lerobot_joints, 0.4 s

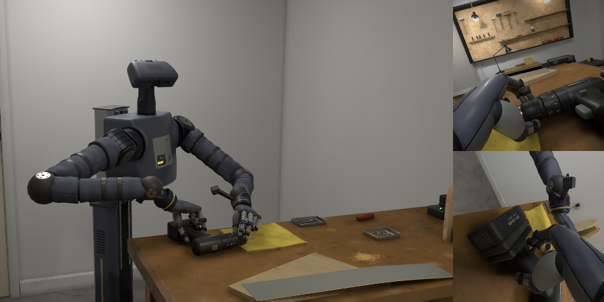R joints -38 74 26 134 89 -43 -47, 390 -272 29, 36 3 -93, 33 93 16, 40, tips 16 19 124, 24 73 125, 6 73 125, -10 43 56, -22 42 51. L joints 55 8 -76 86 -157 23 -122, 530 -233 34, 9 -68 -72, -67 49 -55, 36, tips 15 -21 124, 24 -72 125, 6 -72 125, -10 -41 62, -21 -39 56. Torso joints 680. Camera 1150 -1770 612, -39 90 -18, 92 40 2
{"right_j1.pos": -37.7, "right_j2.pos": 74.3, "right_j3.pos": 26.4, "right_j4.pos": 134.2, "right_j5.pos": 88.5, "right_j6.pos": -42.5, "right_j7.pos": -46.6, "right_grip.pos": 41, "right_thumb_x.pos": 15.9, "right_thumb_y.pos": 18.6, "right_thumb_z.pos": 124.2, "right_index_x.pos": 24.2, "right_index_y.pos": 72.8, "right_index_z.pos": 125.3, "right_middle_x.pos": 5.9, "right_middle_y.pos": 73.5, "right_middle_z.pos": 125.2, "right_ring_x.pos": -10.2, "right_ring_y.pos": 42.7, "right_ring_z.pos": 55.7, "right_little_x.pos": -21.9, "right_little_y.pos": 41.6, "right_little_z.pos": 51.1, "left_j1.pos": 55.4, "left_j2.pos": 7.8, "left_j3.pos": -76.1, "left_j4.pos": 86.1, "left_j5.pos": -156.9, "left_j6.pos": 22.5, "left_j7.pos": -121.6, "left_grip.pos": 37, "left_thumb_x.pos": 15.4, "left_thumb_y.pos": -21.2, "left_thumb_z.pos": 123.9, "left_index_x.pos": 23.5, "left_index_y.pos": -72.4, "left_index_z.pos": 124.9, "left_middle_x.pos": 6.0, "left_middle_y.pos": -71.9, "left_middle_z.pos": 124.6, "left_ring_x.pos": -9.9, "left_ring_y.pos": -40.5, "left_ring_z.pos": 62.1, "left_little_x.pos": -21.1, "left_little_y.pos": -39.3, "left_little_z.pos": 56.1, "t1.pos": 679.7}

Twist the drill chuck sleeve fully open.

{"right_j1.pos": -37.6, "right_j2.pos": 74.3, "right_j3.pos": 26.8, "right_j4.pos": 134.1, "right_j5.pos": 89.2, "right_j6.pos": -43.0, "right_j7.pos": -47.2, "right_grip.pos": 26, "right_thumb_x.pos": 17.4, "right_thumb_y.pos": 63.6, "right_thumb_z.pos": 106.2, "right_index_x.pos": 21.6, "right_index_y.pos": 48.8, "right_index_z.pos": 118.0, "right_middle_x.pos": 5.4, "right_middle_y.pos": 52.4, "right_middle_z.pos": 117.7, "right_ring_x.pos": -10.4, "right_ring_y.pos": 43.0, "right_ring_z.pos": 55.2, "right_little_x.pos": -21.3, "right_little_y.pos": 41.2, "right_little_z.pos": 51.5, "left_j1.pos": 71.9, "left_j2.pos": 3.5, "left_j3.pos": -85.2, "left_j4.pos": 78.3, "left_j5.pos": -123.3, "left_j6.pos": 34.2, "left_j7.pos": -126.7, "left_grip.pos": 22, "left_thumb_x.pos": 19.7, "left_thumb_y.pos": -65.7, "left_thumb_z.pos": 104.9, "left_index_x.pos": 20.8, "left_index_y.pos": -50.5, "left_index_z.pos": 118.2, "left_middle_x.pos": 5.4, "left_middle_y.pos": -51.0, "left_middle_z.pos": 116.6, "left_ring_x.pos": -9.9, "left_ring_y.pos": -41.6, "left_ring_z.pos": 58.1, "left_little_x.pos": -20.8, "left_little_y.pos": -39.9, "left_little_z.pos": 53.0, "t1.pos": 678.7}
